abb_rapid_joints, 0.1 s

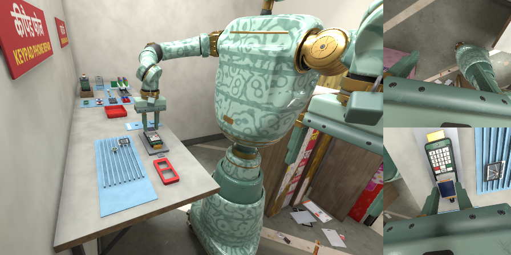R joints 83 33 -94 105 -134 99 -44, 440 -125 54, 0 -1 -100, 100 -5 0, 33. L joints 22 96 -13 123 131 -108 66, 342 427 197, 0 0 -100, 0 -100 0, 110. Torso joints 348. Base. Camera 650 499 373, -49 -76 -43, -86 51 8
T_ROB_R: MoveAbsJ [83.4,33.3,-94.2,104.8,-133.7,98.9,-44.5], vmax, fine, tool0;
T_ROB_R: g_MoveTo 33.5;
T_ROB_L: MoveAbsJ [21.6,96.2,-12.6,123.1,131.0,-108.1,66.2], vmax, fine, tool0;
T_ROB_L: g_MoveTo 110.0;
Set_torso [347.6];
Set_base [0.0,0.0,0.0];

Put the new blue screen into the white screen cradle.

T_ROB_R: MoveAbsJ [82.8,32.4,-94.3,103.9,-134.1,98.1,-44.1], vmax, fine, tool0;
T_ROB_R: g_MoveTo 31.8;
T_ROB_L: MoveAbsJ [21.7,96.2,-12.7,123.1,131.0,-108.0,66.0], vmax, fine, tool0;
Set_base [0.0,-0.1,0.0];
